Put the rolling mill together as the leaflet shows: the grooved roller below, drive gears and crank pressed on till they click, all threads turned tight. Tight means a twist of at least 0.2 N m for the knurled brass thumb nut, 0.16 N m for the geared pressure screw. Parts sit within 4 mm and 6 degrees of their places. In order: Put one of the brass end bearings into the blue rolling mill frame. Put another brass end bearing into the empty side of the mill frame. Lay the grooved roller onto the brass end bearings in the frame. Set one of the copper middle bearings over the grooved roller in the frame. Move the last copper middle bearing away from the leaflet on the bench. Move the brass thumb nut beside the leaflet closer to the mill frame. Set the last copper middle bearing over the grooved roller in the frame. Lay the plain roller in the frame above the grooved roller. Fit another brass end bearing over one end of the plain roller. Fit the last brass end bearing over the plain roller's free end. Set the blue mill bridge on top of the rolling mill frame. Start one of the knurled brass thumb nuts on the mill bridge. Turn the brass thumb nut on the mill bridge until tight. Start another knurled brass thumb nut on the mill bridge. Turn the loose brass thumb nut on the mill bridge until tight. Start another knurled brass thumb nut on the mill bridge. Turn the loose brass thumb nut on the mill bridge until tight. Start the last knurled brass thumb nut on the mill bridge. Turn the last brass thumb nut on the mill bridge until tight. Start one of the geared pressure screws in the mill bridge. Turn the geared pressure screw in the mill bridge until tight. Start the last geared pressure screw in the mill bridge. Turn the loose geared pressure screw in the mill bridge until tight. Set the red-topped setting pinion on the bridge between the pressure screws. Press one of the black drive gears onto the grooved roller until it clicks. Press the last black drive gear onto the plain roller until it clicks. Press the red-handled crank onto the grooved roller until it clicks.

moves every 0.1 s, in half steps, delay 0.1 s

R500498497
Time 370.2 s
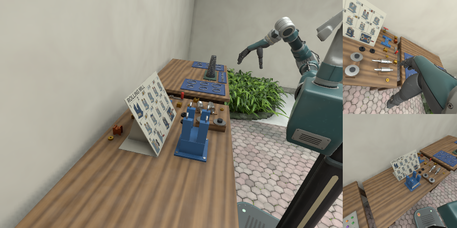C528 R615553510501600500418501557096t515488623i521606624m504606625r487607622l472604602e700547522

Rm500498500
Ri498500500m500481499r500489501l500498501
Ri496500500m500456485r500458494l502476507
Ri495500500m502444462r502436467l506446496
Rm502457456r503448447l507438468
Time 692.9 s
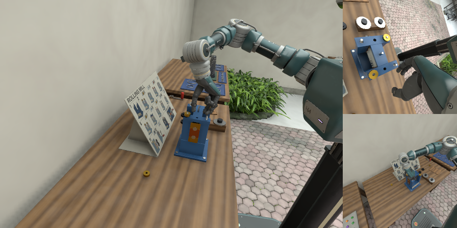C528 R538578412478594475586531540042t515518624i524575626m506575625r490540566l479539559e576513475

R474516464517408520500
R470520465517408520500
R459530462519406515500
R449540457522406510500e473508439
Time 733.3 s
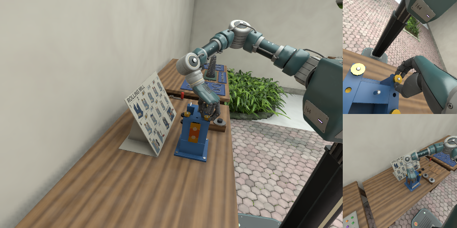C528 R547588420500600498584499445016t514532623i525564625m506564624r490540561l479539555e581514482

R503498497500586500500t508528488i496485495m500486494r500501497l500500498
R502498496500586500500t512532485i496484494m500483492l500501498
R502498496500582500500t515534484i496483494m499481492e555500548
R500498497500554500500t517534484r499501499l500501499
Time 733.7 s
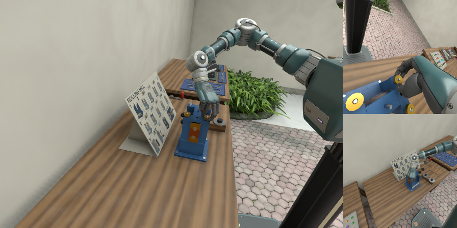C528 R548588420500600498540498408014t506533622i525561624m507564624r491540558l479540553e591512492

Rt520533484m498481491l500501499
Rt522530486i495486494m500483492r499501499
Rt522526489i495487495m500487494r500501499l500501499
Rt515519494i497490497m500490496
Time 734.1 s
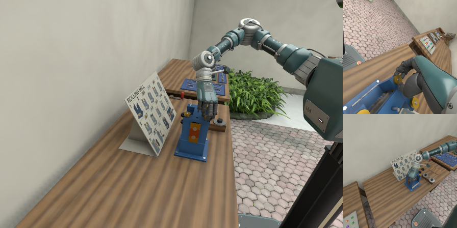C528 R548588420500600498517498402011t504535621i526561625m506563624r490541557l478541552e595512496

R504496499t505507499i499495499m499497499
Rt499500500i501499500m500501500r500499501l500499501
R504496499t499499499i500500499m500502500
Rt500499499i500501499
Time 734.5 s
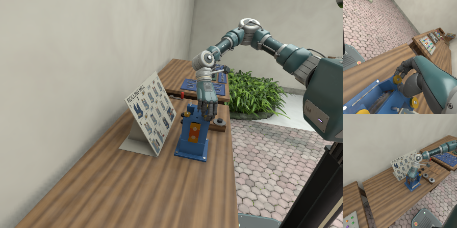C528 R548587420500600498517498402014t504534622i526562625m505563625r490542556l478541551e596512496

R502496499t501498500i500502500m500502500
R502494499t503493501i500505500m500505500r500500501l501500501
R502488499t507486502i500512500m500513500r500500503l501499504
R503482497t508487502i498511500m501512500r500499503
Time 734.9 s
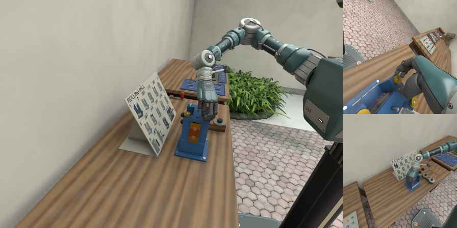C528 R548587420500600498517498401020t504531622i526565625m505567625r490541557l478541552e596512496

R503470497t508492502i498507501m501506501r500501505l500499502
R510462502500496500500t505497501m501499500r500500505l500500502
R533468522500478500500r500500504
R557482544500456500500t502500500i499499500r500499503
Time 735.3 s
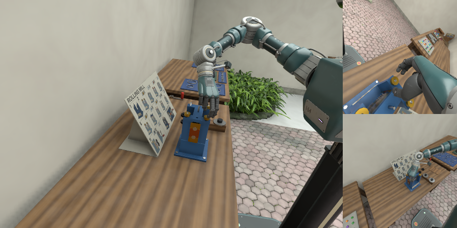C528 R548581421500600498518498402042t513519624i524576626m506577625r490541563l478539556e598510497

R575498565500440500500l500500502
R584508578500432500500
R583516586502430499500r500500501
R578522589502428499500l501500501
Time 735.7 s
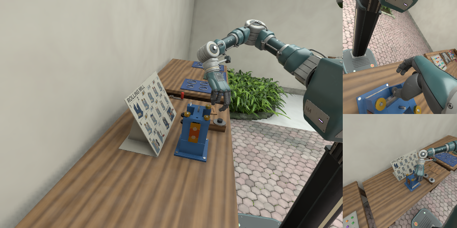C528 R562580433499600498552498415041t515519624i524575626m507575625r490540566l478539558e606514503

R570526593500428497500
R564530598500428497500e542538527
R555532603502428499500
R548534607502428499500
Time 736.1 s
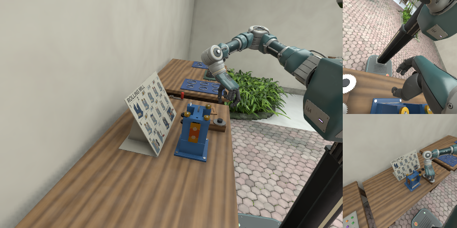C528 R576585452500600497587499450041t515519624i523575626m507575625r490540566l479539559e614520509

R537536609502428499500
R528538611502428499500
R517540610502428499500
R507542611502428499500e536520511
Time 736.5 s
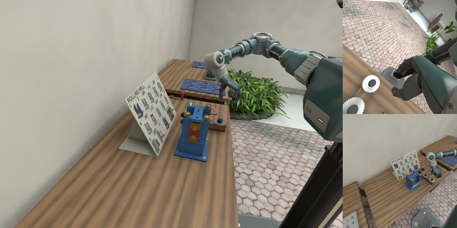C528 R584594477500600497600500504041t515519624i523575626m507575625r490540566l479539559e625528514

R497542612503428500500e529512506
R485542611503428500500e529512506
R476542609503428500500
R466544607503428500500
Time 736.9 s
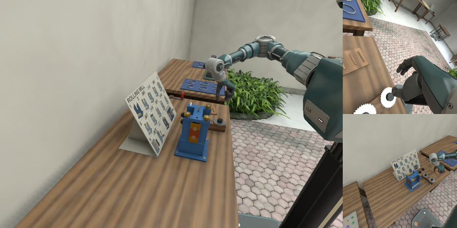C528 R583601497500600498589501546041t515519624i523575626m507575625r490540566l479539559e630530515

R456544602503428500500e518524505
R448544599501428502500e518528505
R443544595501428502500e511526504
R436544593501426502500e505520503
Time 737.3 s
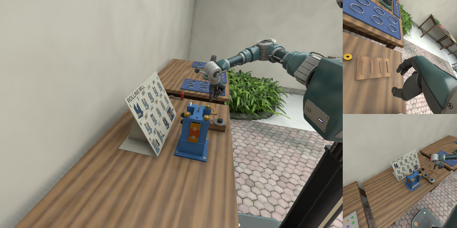C528 R572611521501600498550501586041t515519624i523575626m507575625r490540566l479539559e635535516

R427542587501426502500
R424540583501428502500
R424538571501432502500
R429538562501438502500
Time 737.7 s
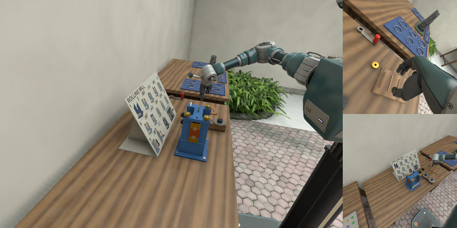C528 R560619536501600499509501600041t515519624i523575626m507575625r490540566l479539559e633537516

R443534544501450502500
R460528530501462504500
R478516514501478504500
hold
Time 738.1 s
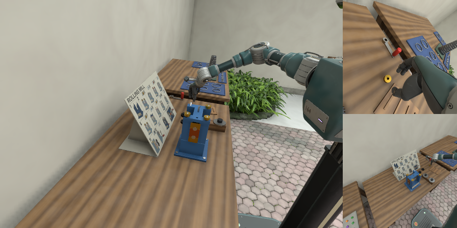C528 R547626546501600499473501596041t515519624i523575626m507575625r490540566l479539559e628538515

hold
hold
R499518496
R495536494
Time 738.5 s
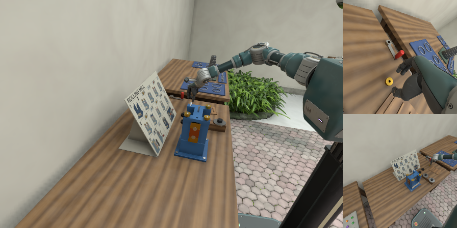C528 R546627547500600500470500595041t515519624i523575626m507575625r490540566l479539559e627538515

R492544494
R493540495
R497534497
R502528499
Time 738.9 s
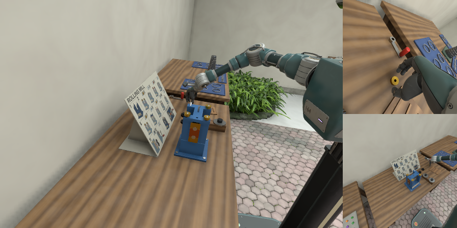C528 R545636547500600500470500595041t515519624i523575626m507575625r490540566l479539559e621542513

R503516497
hold
hold
hold
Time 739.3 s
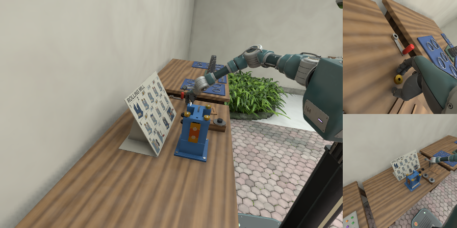C528 R545639547500600500470500595041t515519624i523575626m507575625r490540566l479539559e620542513

hold
hold
R502496499
hold
R502496499
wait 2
Rt500505500i500493499m500495500
Rt500511500i500488499m500489500
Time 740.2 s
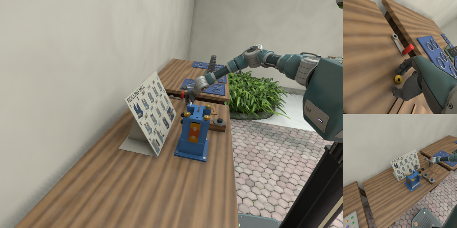C528 R545639547500600500470500595041t515519624i523575626m507575625r490540566l479539559e620542513

Rt500511500i500488500m500489500
Rt500501500i500501500m500499500
Rt500504499i500499499m499499499r500500499
Rt501510497i499496498m499496498r500500497l500500498
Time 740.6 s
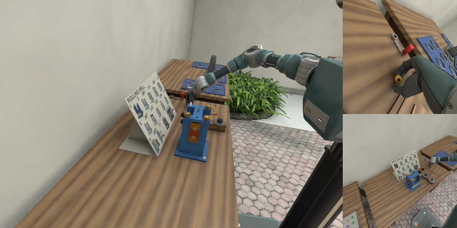C528 R545639547500600500470500595025t515527624i524567625m507567625r490540566l479539559e620542513

Rt502518495i499490498m499491497
Rt501515496r500500497l501500497
R500494497r500500497
R500486497m500493498r500500497l501501498
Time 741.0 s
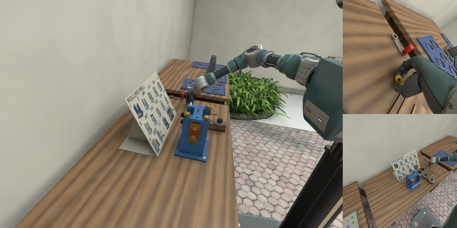C528 R545639547500600500470500595018t515531623i524563625m506565624r490540563l479540556e620542513

R502478499r500500497l500500498
R503470497i499493498m500492498r500500497l500500498
R502464496
R502464496r500501497l500501498
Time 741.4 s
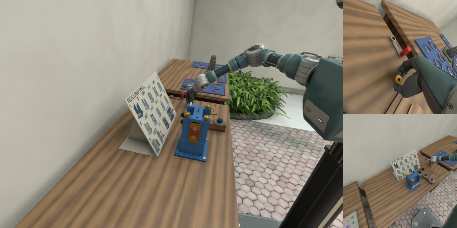C528 R545635547499600500470500595018t515530624i524563625m506565625r491540560l479540554e622541514

R502472499
R502484499
Rr499501499l500501499
hold
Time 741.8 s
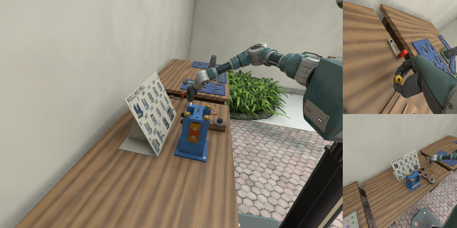C528 R545630547500600500470500595018t515530624i524563625m506565625r490541557l479541552e625540514

hold
R500482484502492499500r500501499l500500499
R499464469502482499500
R496442450500470500500
R497430439500462500500
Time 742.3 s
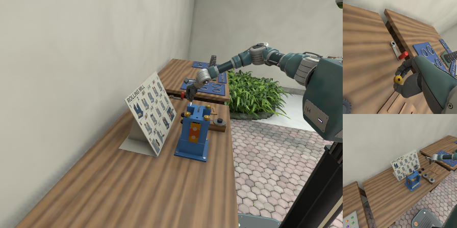C528 R544624542500600500459500591018t515530624i524563625m506565625r490542556l478541551e630538515

R494420426500456500500
R493418416500452500500
R492418409499450498500
R491420407499448498500
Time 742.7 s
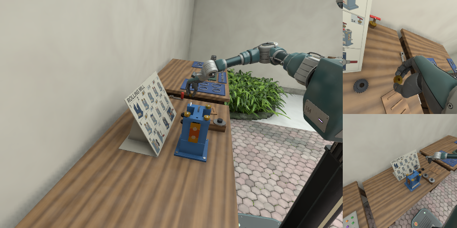C528 R543610528499600501435499576018t515530624i524563625m506565625r490542556l478541551e638537516

R490422403500448500500
R491426402500450500500
R491430399500450500500
R490436397500450497500
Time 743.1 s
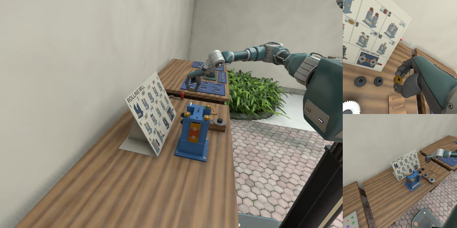C528 R541594509499600502412498548018t515530624i524563625m506565625r490542556l478541551e643536517

R489442393499450498500
R488446389500450500500
R488452386500448500500e468482496
R489458384500448500500e461474495
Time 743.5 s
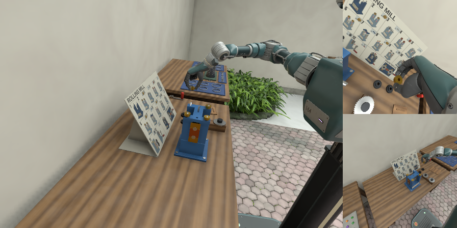C528 R539583487499600503401498515018t515530624i524563625m506565625r490542556l478541551e640535517

R490470382500450500500
R490480382500450500500
R489496387499452498500
R491508399499458498500
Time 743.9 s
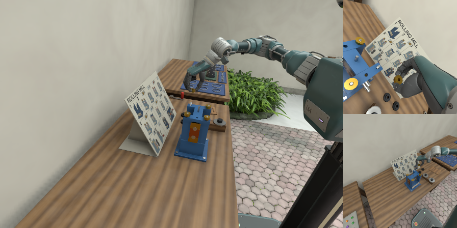C528 R536577463498600503402499479018t515530624i524563625m506565625r490542556l478541551e630529515

R494518423500466500500
R496524447500476500500e472494492
R500516473500486500500
R502506490
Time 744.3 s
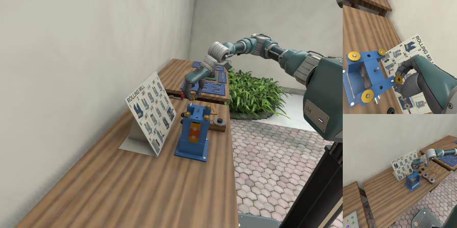C528 R535581449498600502409499458018t515530624i524563625m506565625r490542556l478541551e620527512

hold
hold
R501496502495502504500
R501494502492502507500
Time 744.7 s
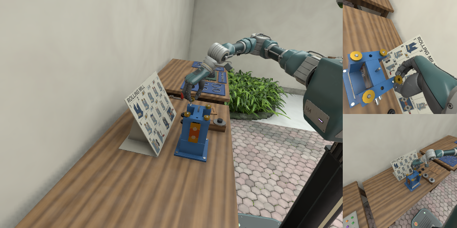C528 R535581449497600501410498457018t515530624i524563625m506565625r490542556l478541551e620527512

R501500502
R502508499
R500510497
R502508496
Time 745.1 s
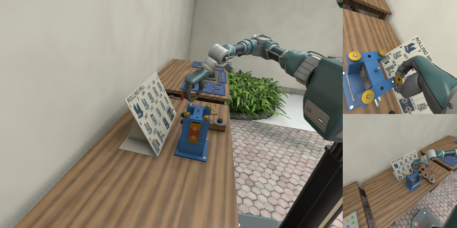C528 R535582450495600499409495458018t515530624i524563625m506565625r490542556l478541551e622528513

R503506497
R503506497
R502504499
R502504499t502514496i499493498m500491496r500501500
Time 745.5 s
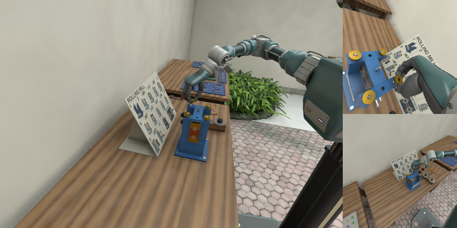C528 R535584450495600499409495458018t515530624i524563625m506565625r490542556l478541551e622529513

hold
R503500497
hold
hold
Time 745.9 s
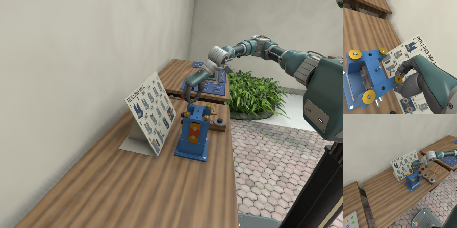C528 R534584450495600499409495458018t515530624i524563625m506564625r490543556l478541551e621529513

hold
hold
R503500497
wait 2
R505504496t503524491i498488496m499487494l500500501
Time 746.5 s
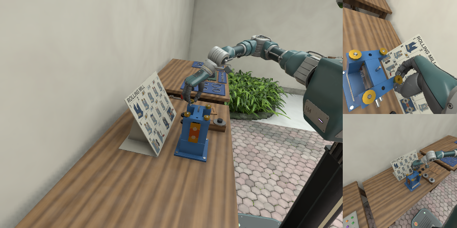C528 R534584450495600499409495458018t515530624i524563625m506564624r490543556l478541551e622529513

R505508496t505536483i497482493m499482491
R503512497t505536483i497481493m499481491
R503512497t505536483m500480491
Ri497481492l501500499
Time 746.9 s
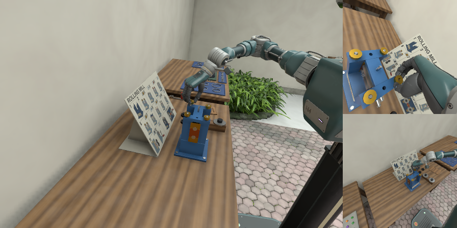C528 R535586449495600499409495458016t515532623i523562625m505564624r490543556l478541552e622530513

R503502497499500498500t504535483m500480490
R503498497499510496500t503534484i498481493
R503498497499520493500
R503498497500538494500t503533485i498483493m498480491
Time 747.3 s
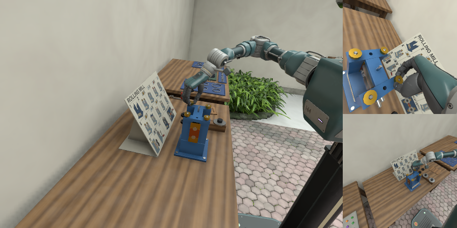C528 R534586449496600498408496460016t516532623i523562625m507565625r490543556l478541551e621530513

R503498497500554497500t504532486i496485494m498481491
R503498497500578500500t505530487i496486494m498482491
R503498497500596500500t505527489i497487495m498482492e445500479
R502496496500608500500
